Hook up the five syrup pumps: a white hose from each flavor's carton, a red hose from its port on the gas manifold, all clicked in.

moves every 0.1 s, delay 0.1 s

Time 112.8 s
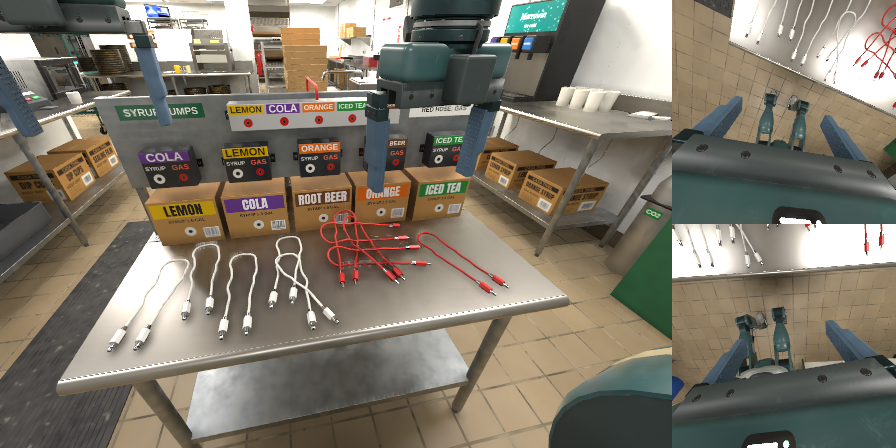C533 R525533324499600500594501535110e593491295 L438520327500600500593500536110e420483257 E480533

hold
R500497500 L500497500
R500492500e500492500 L500492500e500492500
R500487500e500485500 L500487500e499485500
R500487500e501485500 L500487500e499485500
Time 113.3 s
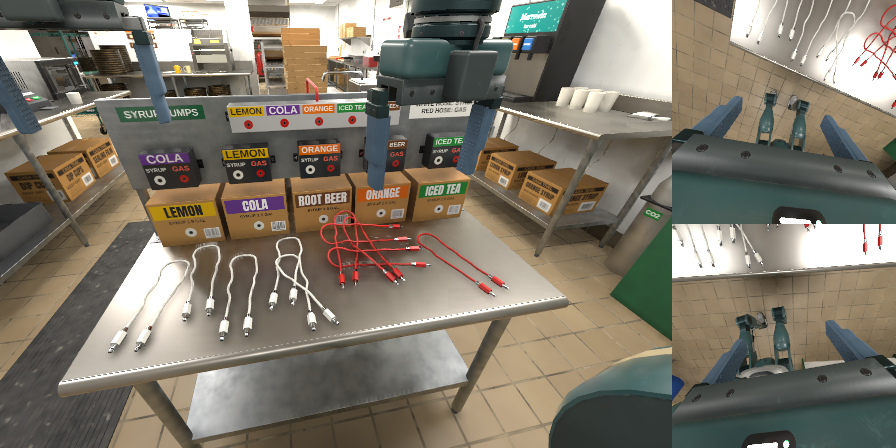C533 R525532324499600500594501535110e593492294 L438519327500600500593500536110e420485257 E480533

R500493500e500493500 L500493500e500492500
hold
hold
hold
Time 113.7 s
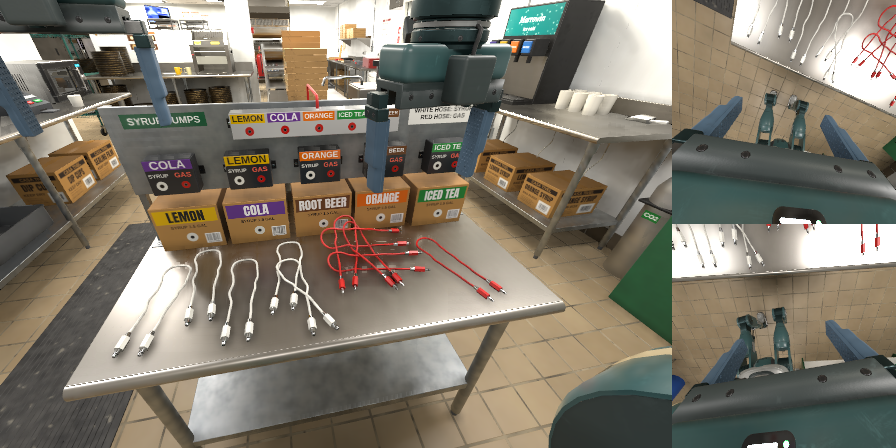C533 R525533324499600500594501535110e593491295 L438520328500600500593500536110e420483257 E480533

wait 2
R502499501500501500500
R504498502501503501500
R507497502501506501500
R509497503501508501500e507499493
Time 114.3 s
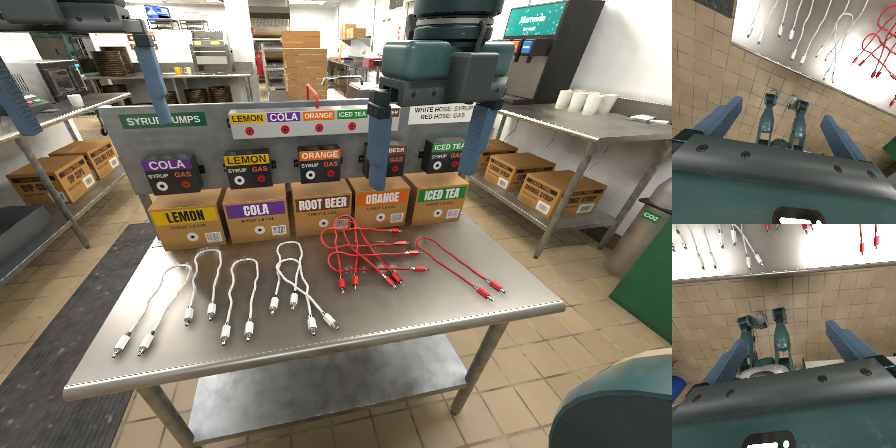C533 R526532325498600501595501532110e595491294 L438520328500600500593500536110e420483257 E480533

R512496504501509502500e508499490
R514495505501511502500e510501489
R517495505501513503500e512503488
R518494505502514503500e514503487
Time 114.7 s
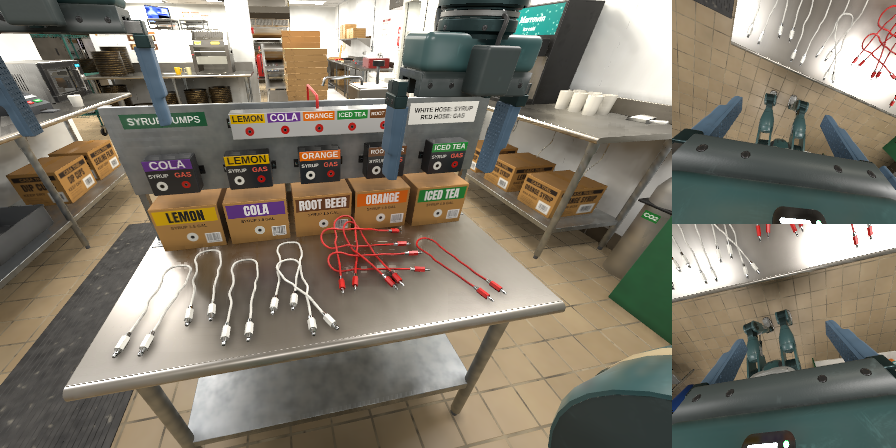C533 R532530327496600503598504517110e599492289 L438520328500600500593500536110e420483257 E480533

R520494505502515504500e515505486
R522495505501517505500e516506484
R524495505500519506500e517508483
R525495504500519506500e517510484
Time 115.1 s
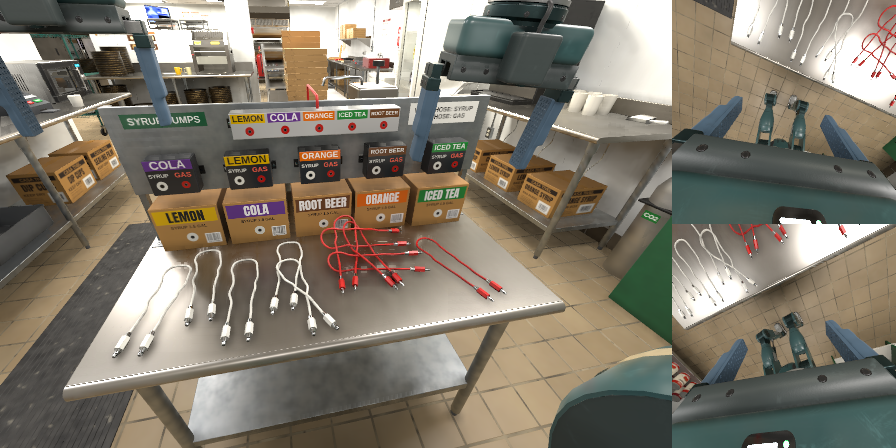C533 R541528329490599506599511493110e606495282 L438520328500600500593500536110e420483257 E480533

R526497504500520507500e518513484
R526499503499521508500e519515483
R526500502498521509500e518517484
R525502502497521510500e518519485
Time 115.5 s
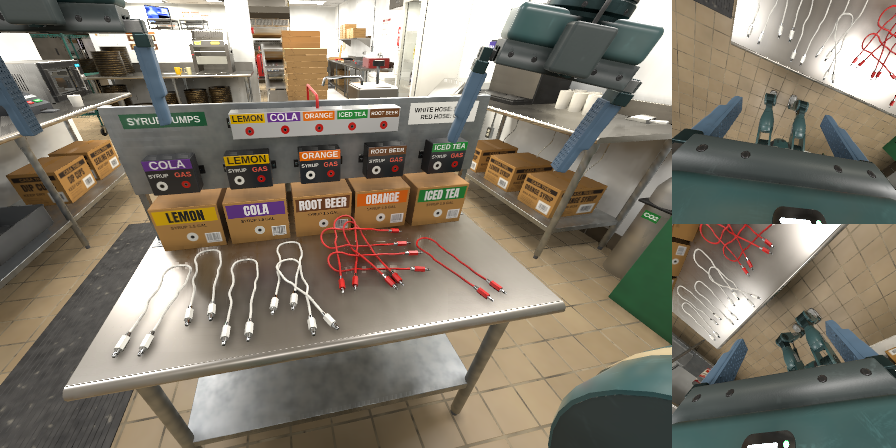C533 R552527330480598510590522463110e614501275 L438520328500600500593500536110e420484257 E480533

R523504502496521511500e517521487
R521506502495520512500e516523489
R519508503494519512500e515526492
R515510503493518512500e513527495
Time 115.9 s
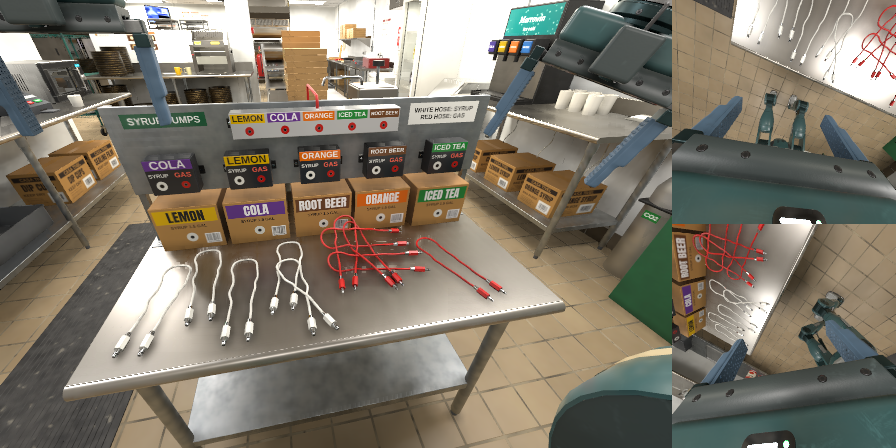C533 R561528331468594512572532439110e620509271 L438520328500600500593500536110e420483257 E480533

R511511503492518512500
R507512503491517512500
R503513504490515512500e508528503
R499513504489513511500e506529507
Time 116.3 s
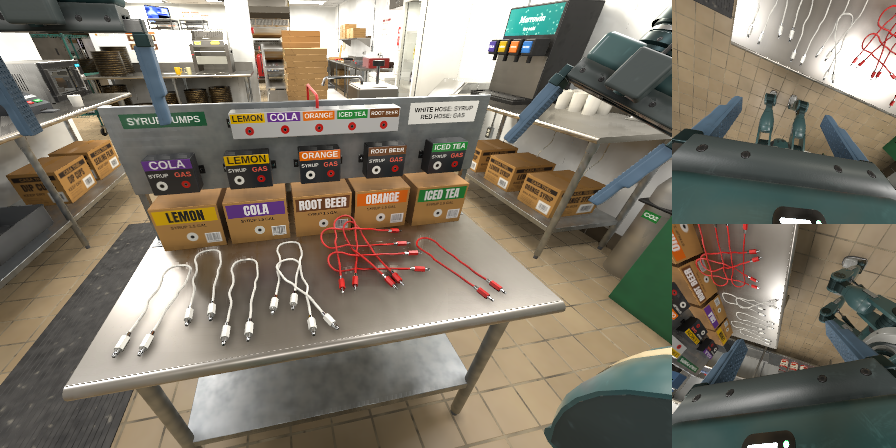C533 R567534333452587511543534416110e626524270 L438520328500600500593500536110e420483257 E480533

R494513505489511510500e503527511
R489512505488510510500e501525513
R485510506488509509500e499523517
R483508506488508507500e496518521
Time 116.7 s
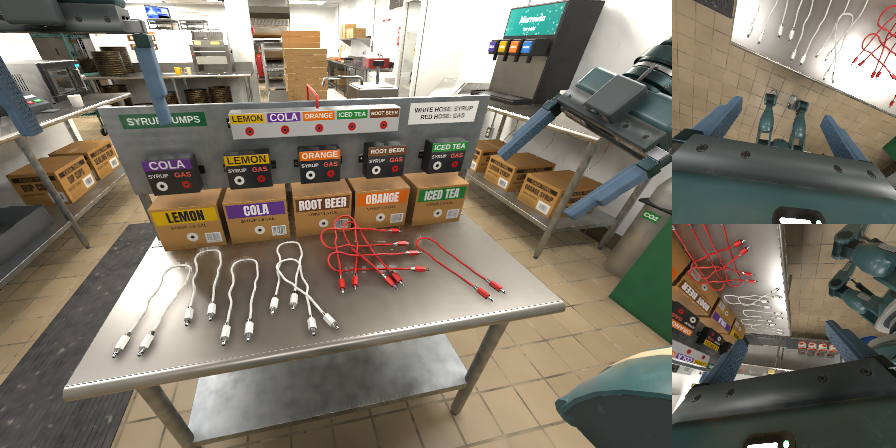C533 R563539335439579505523524405110e627535276 L438520328500600500593500536110e420483257 E480533

R481508505488506504500e495514521
R478509505488505502500e492512523
R478508506489504500500e491510524
R478509506490504498500e489505524 Le499500500
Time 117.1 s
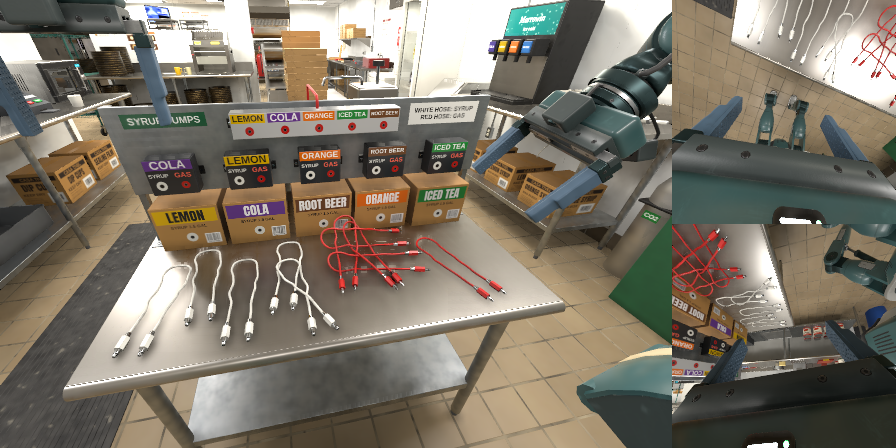C533 R554543337435576497513507401110e623541286 L438520328500600500593500536110e420483257 E480533

R478510505490503495500e488499523 Le500501500
R478510505492503493500e486495523
R480510506493503490500e486492522 L500500500
R484510505494503489500e486489519
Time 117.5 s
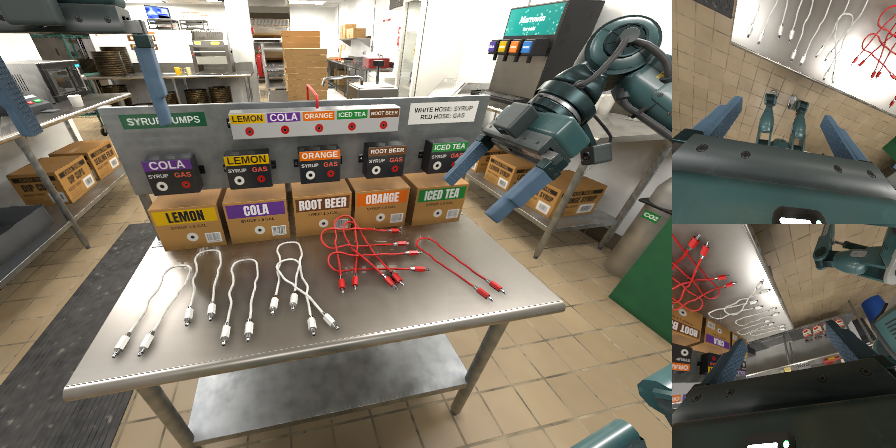C533 R545547340441580489508492401110e618539296 L438520328500600500593500536110e420483257 E480533

R487509505496503488500e487485516
R490507505497504487500e487485515
R492505505498505487500e487482513
R494505506499505487500e488483511
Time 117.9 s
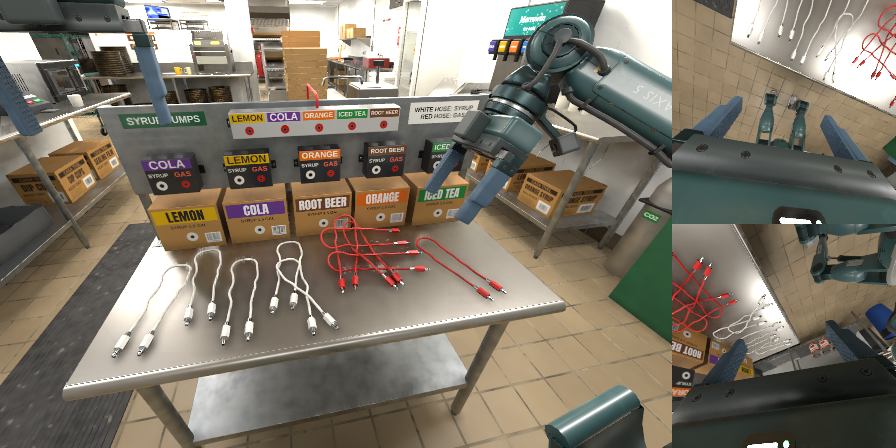C533 R540551342456589486501485401110e612532303 L438520327500600500593500536110e420483257 E480533

R497503506500506487500e489481508
R500502506501506488500e490480505
R502500506502506488500e491481503
R503499505502507489500e492482502
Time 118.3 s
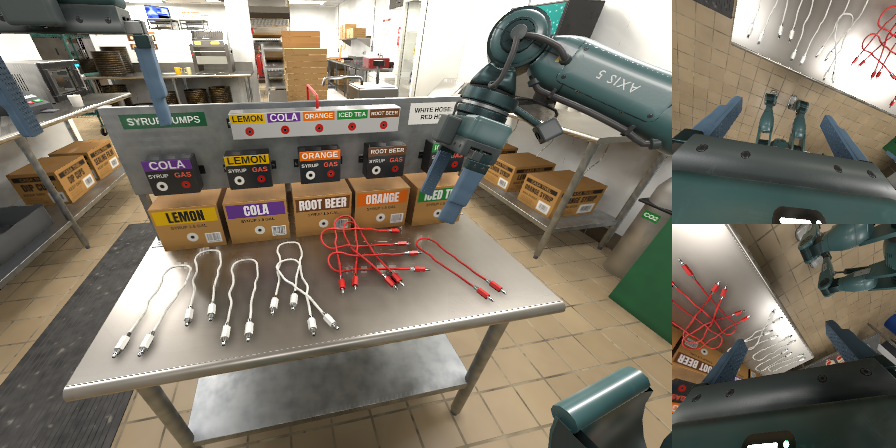C533 R539552344471595489490485402110e608526305 L438520327500600500593500536110e420483257 E480533

R505498505502507489500e492482501
R506498505503506490500e493482499
R506497505503506491500e495485498
R507496504503506492500e495487498
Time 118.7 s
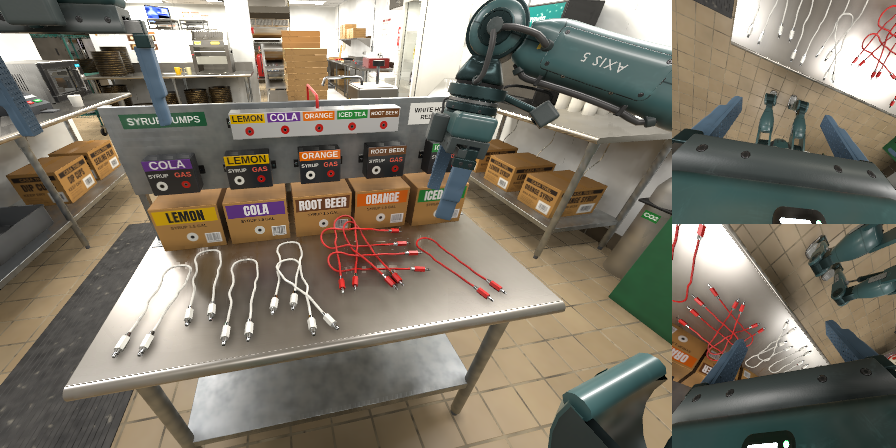C533 R541551347487599495477492403110e604516305 L438520327500600500593500536110e420483257 E480533

R507497504502506493500e496489498
R506497504502505495500e496490498
R505497503502504496500e497491498
R504497502502503496500e498494498
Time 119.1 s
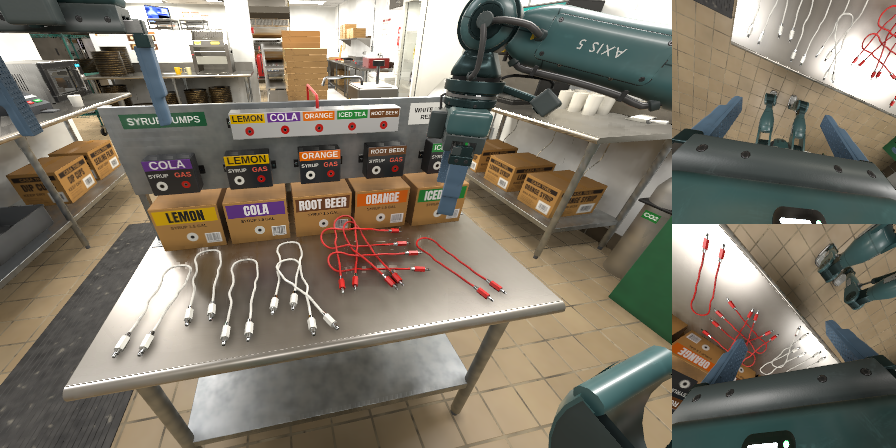C533 R544550349497600499469498405110e603512304 L438520328500600500593500536110e420483257 E480533

R503498501e498495499
R501499501500501499500
hold
R500501500
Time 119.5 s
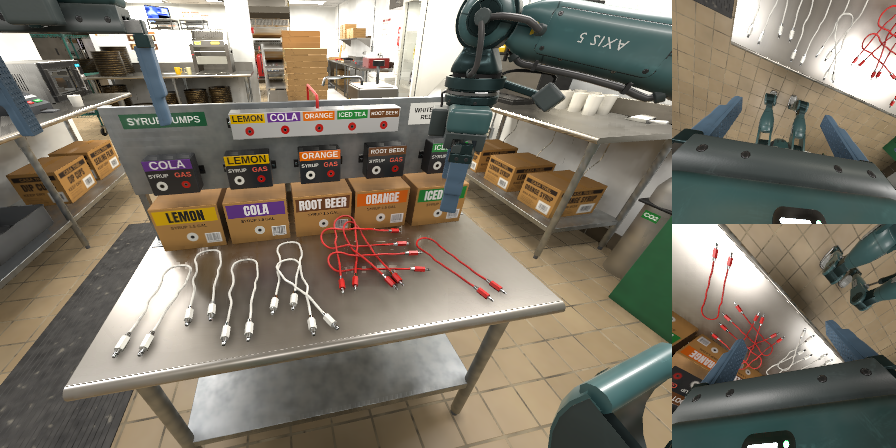C533 R545549349500600500466500406110e602511304 L438520328500600500593500536110e420483257 E480533

hold
hold
L497502498500496500460
L493504495500491500460
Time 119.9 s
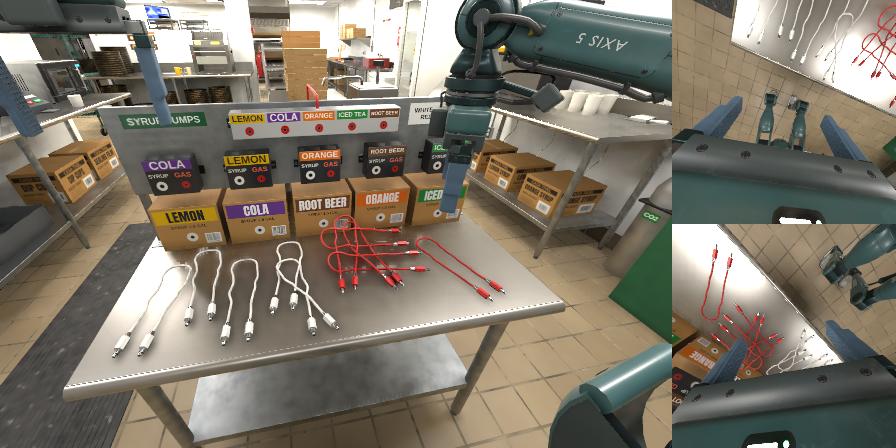C533 R545549349500600500466500406110e602511304 L438520327500600500593500536110e420483256 E480533

L486508490500482500460
L480511486500474500460e478499483
L475514482500469500460e472502480
L472516480500466500460e470506479
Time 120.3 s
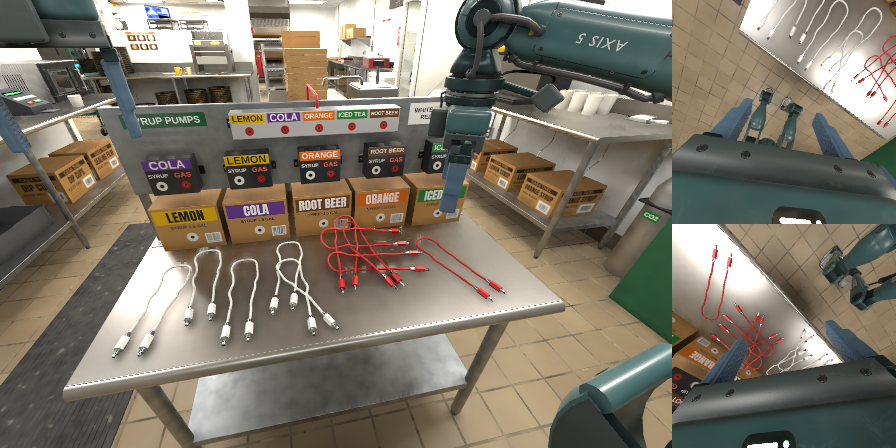C533 R545549349500600500466500406110e602511304 L431524323500600500578500563076e411483250 E480533

L472516480500463500460e469509478
L472515480500462500468e470510479
L472516480500463500500e471512479
L472517479500463500500e472515478
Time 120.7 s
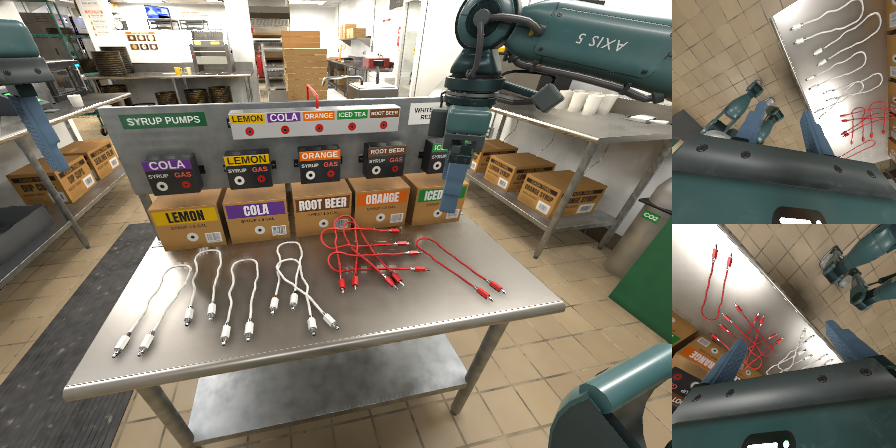C533 R545549349500600500466500406110e602511304 L419531314500600500533500594040e398488240 E480533

L472516479500464500500e473517479
L472516479500463500500e475516478
L472516480500463500500e477518479
L473516479500462500500e480518478
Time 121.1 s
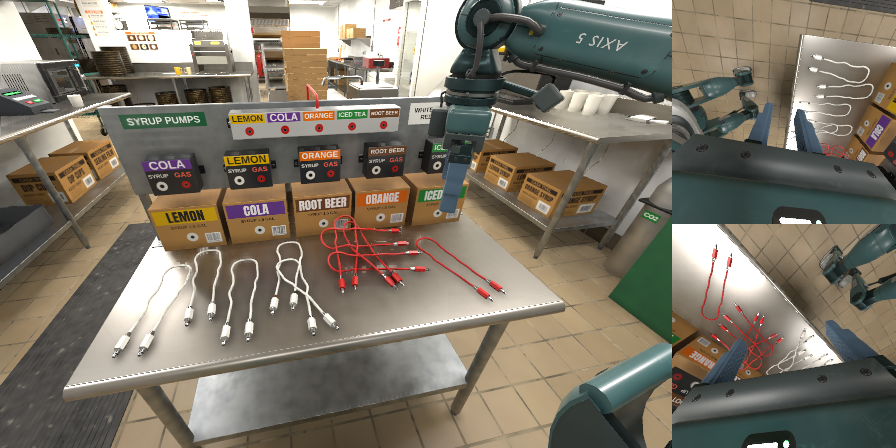C533 R545549349500600500466500406110e602511304 L407539304500600500478500598030e387495231 E480533

L473517479500462500500e481520479
L473516480500464500500e483519479
L475515482500467500500e484520482
L479513484500471500500e487518484
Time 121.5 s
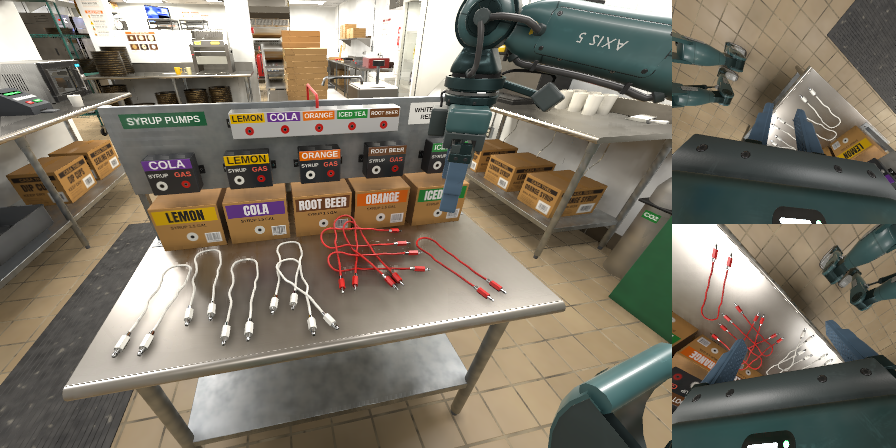C533 R545549349500600500466500406110e602511304 L395545296500600501430500572030e379503222 E480533

L485509488499479500500
L491505493499488500500
L497502498500494500500
hold
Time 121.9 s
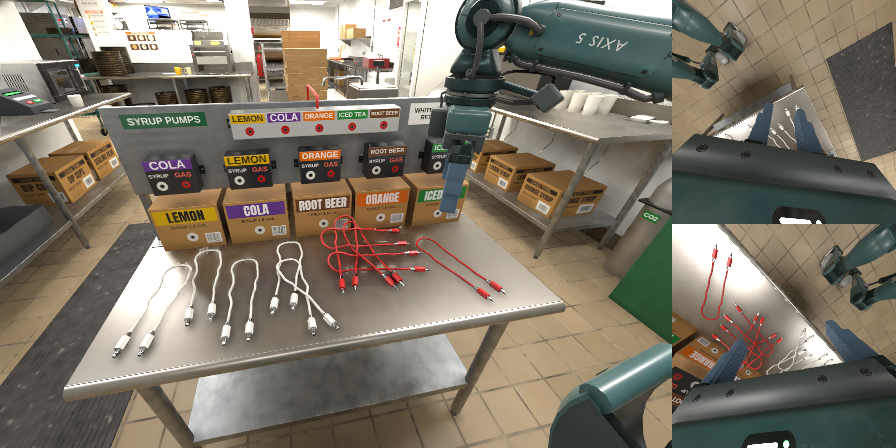C533 R545549349500600500466500406110e602511304 L389549291500600500414500551030e377507218 E480533

L500500500
hold
hold
B504497498
B511491495
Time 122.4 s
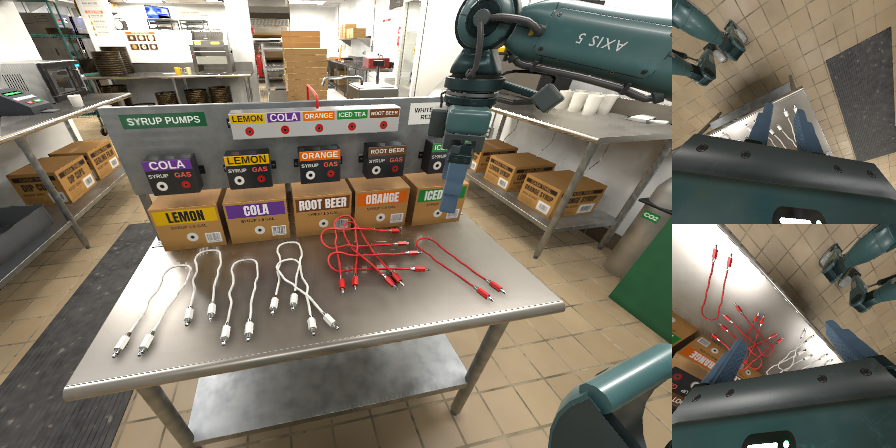C533 R545549349500600500466500406110e603511305 L389549291500600500413500549030e377507218 E480533

B519485492
B526479489
B531474486
B536470484
